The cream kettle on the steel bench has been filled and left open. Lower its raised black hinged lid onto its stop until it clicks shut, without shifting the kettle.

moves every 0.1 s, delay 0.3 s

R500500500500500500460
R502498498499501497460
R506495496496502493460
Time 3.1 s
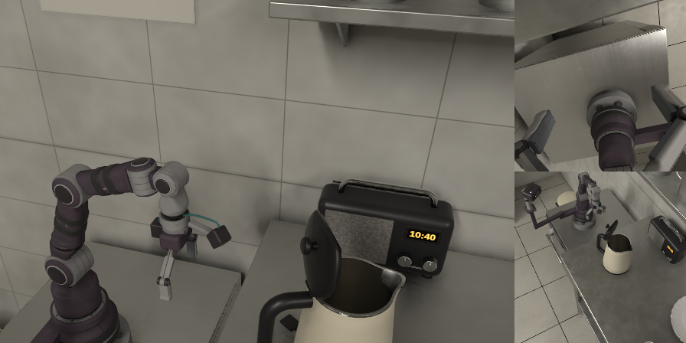C531 R471638397500600500473500404092e429605414

R511490493494503487500
R515487490492503482460
R518484488491503479460
R519483487491502478500
R519482487492501477500
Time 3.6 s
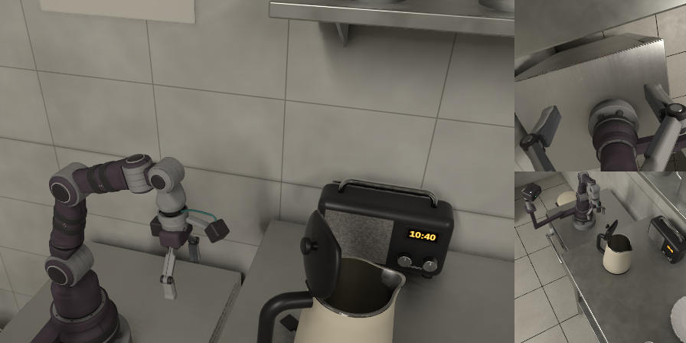C531 R474636396510599495470498405078e427605415

R519481487494499476500
R519480486495498476500
R519480487496497476500
R519480487497497476500
R518480486498496476500
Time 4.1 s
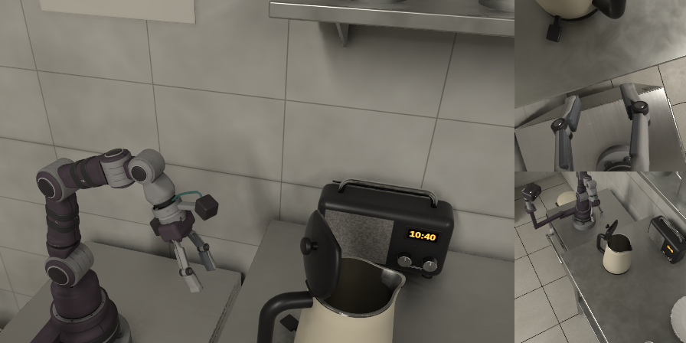C531 R482628390542589483468497405042e422604416

R518479486499496476500
R518479486501495476500
R517479487502495476500
R517479487503495476500
R517479487504495476500
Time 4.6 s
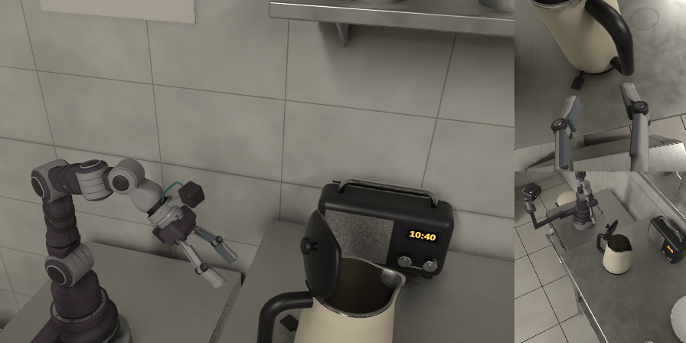C531 R490620384572568483473505404042e420603415

R517479486504495476500
R516480486505495476500
R516480487506495477500
R515480487507495477500
R515479487508495477500
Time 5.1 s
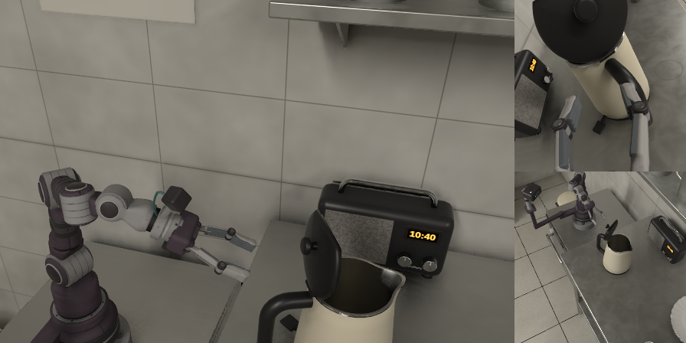C531 R498610378592539493485517403042e424604411

R513482488508496480500
R511485491506497484500
R507491494504498489500
R504495497
hold
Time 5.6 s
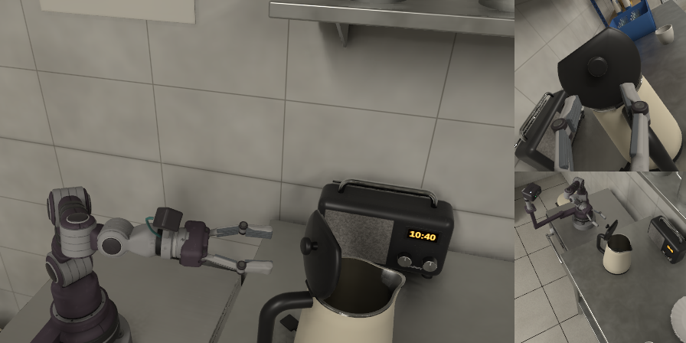C531 R504602373600507502500531405042e429608403

hold
hold
R511500500
R521500501
R526500501
R523500501
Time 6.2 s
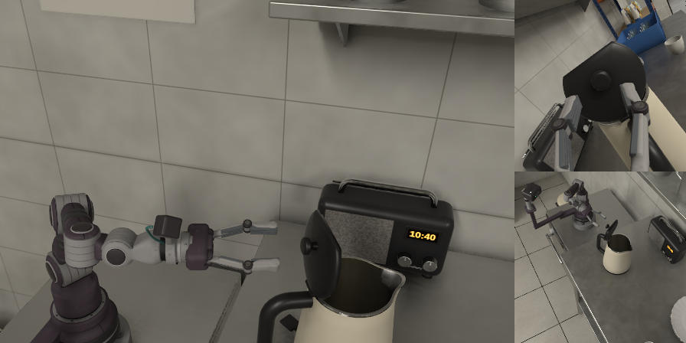C531 R505600372600500503503533406042e431609401

R517500500
R511500500
hold
hold
hold
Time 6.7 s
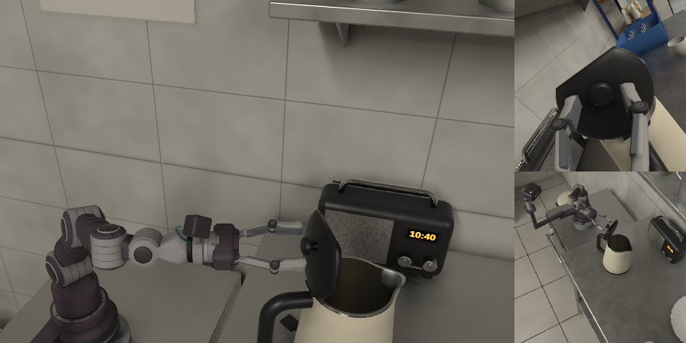C531 R514600372600500503503533406042e436613397

R500500500500501500480
hold
R500500500
hold
hold
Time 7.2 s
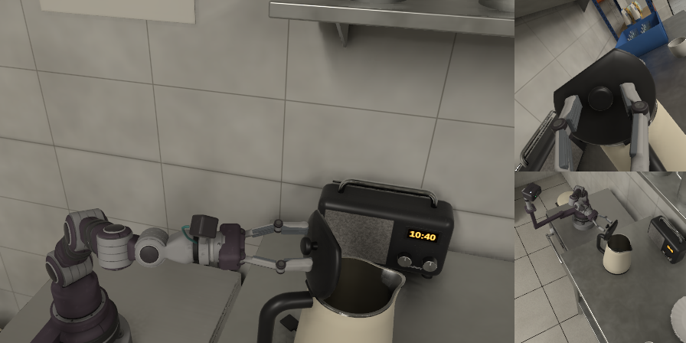C531 R516600372600500503503533406042e437614397

hold
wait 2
R503500501
R506499501499502500500
R510499502498504501500
R512499503497505501500
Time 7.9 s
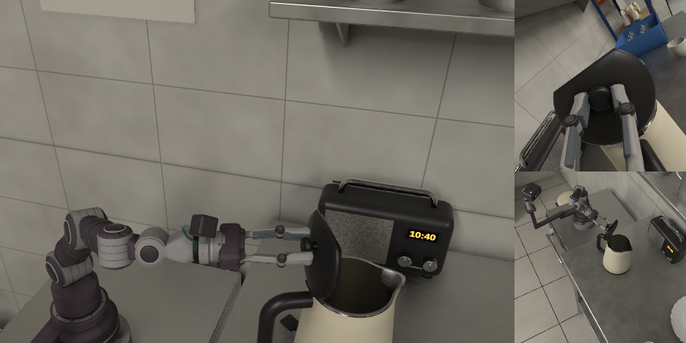C531 R516600372600500502502533406023e437614397

R515500504496506502500
R517501504496506502500
R518503505495506502500
R518505505494506503500
R518507505493506503500
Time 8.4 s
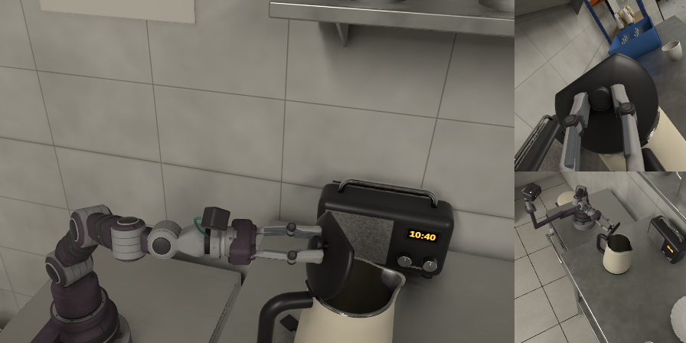C531 R520600373600501497497530405024e439614399

R518508505493505504500
R517510504493505504500
R516511504492504504500
R514512504492503504500
R513513503492503504500
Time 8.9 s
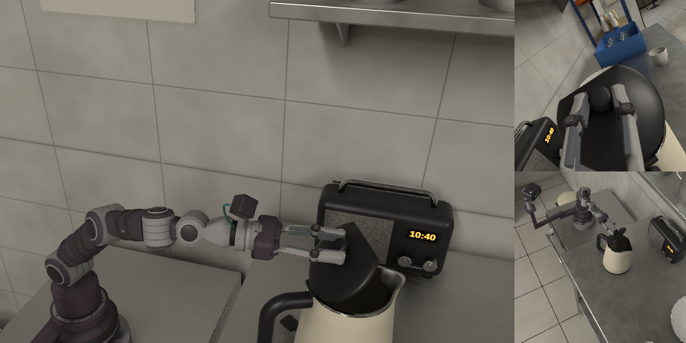C531 R528602375599505487486521403024e444616402

R511513503493502505500
R509512503493502505500
R508512502494501504500
R506511502494501504500
R505509502495501503500
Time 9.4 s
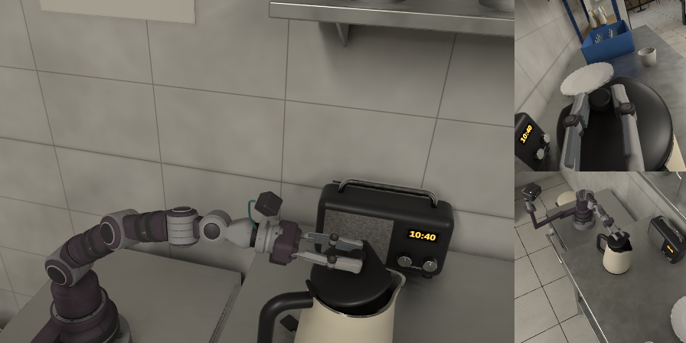C531 R534608376598510481480508402024e449619404

R503508501496501503500
R503506501
R502505501
R501503501499499501500
hold
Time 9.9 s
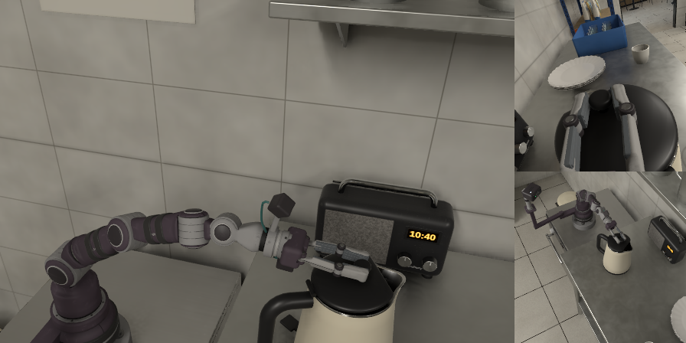C531 R537612377596514477477499403023e451621405

hold
hold
R501502500501500500540
R501502500501500500540
R501502500501500500540
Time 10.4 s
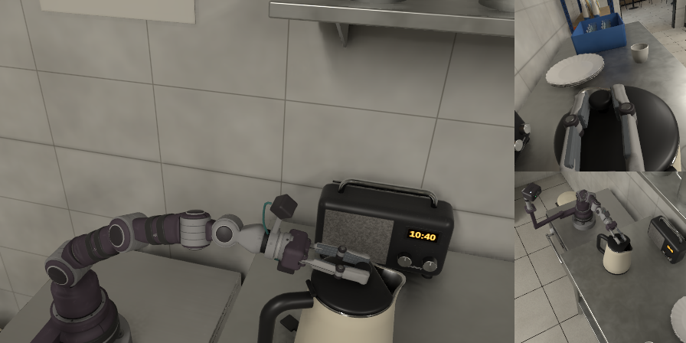C531 R537613377596515477478497403023e451621405

R500501501500500500540
R500500500500500500540
R500500500500500500540
R500500500500500500540
R500500500500500500539
hold
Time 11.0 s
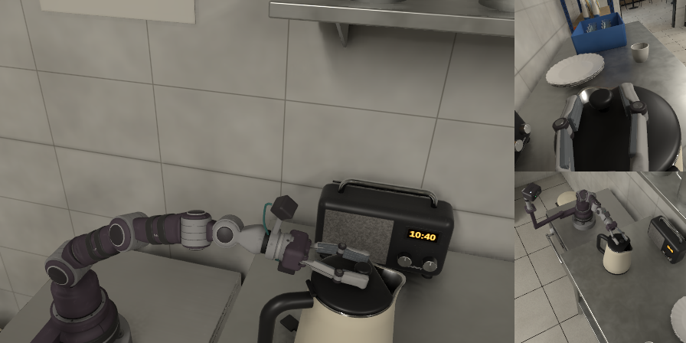C531 R537614377596515477478497403044e451621405

hold
hold
hold
R499499500
R497497501
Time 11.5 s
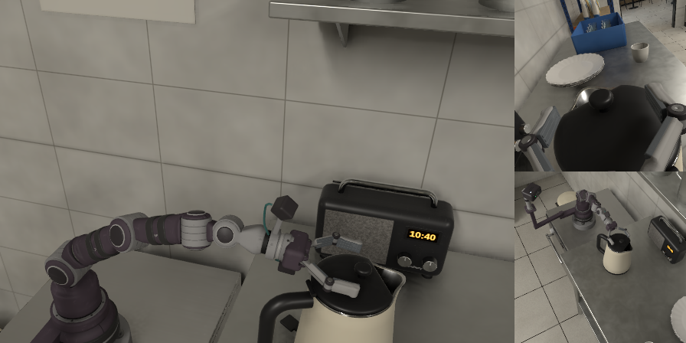C531 R537614377596515477478497403087e451622405

R493494501
R486488503500499499500
R478481505
R471473507500498498500
R466469508
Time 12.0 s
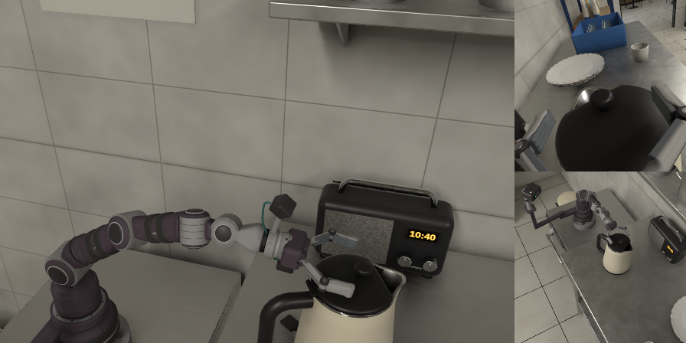C531 R536613377596515477478497403092e450620406

R467470507499498498500
R472475506
R483484504
hold
hold
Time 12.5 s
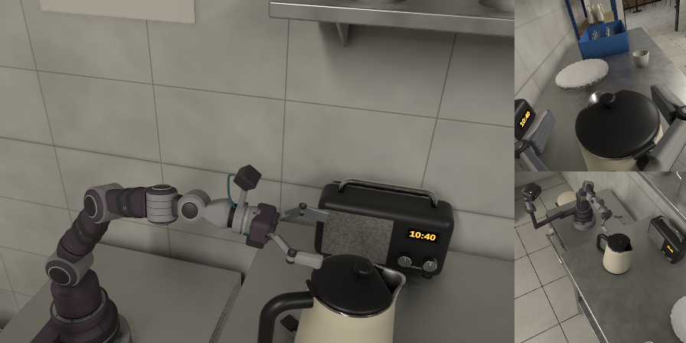C531 R524602380597512479480497402092e440610411

hold
R500500500
hold
hold
hold
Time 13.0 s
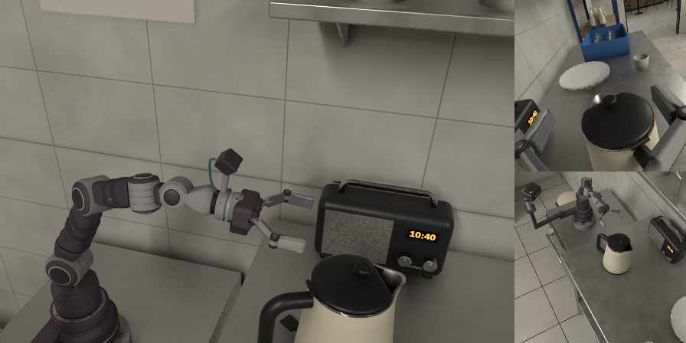C531 R520598381597512480480497402092e436608412

hold
hold
hold
hold
hold
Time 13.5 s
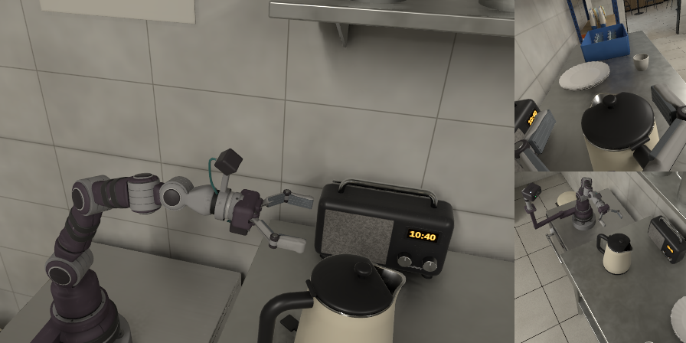C531 R520598381597511480480497402092e436608412

done
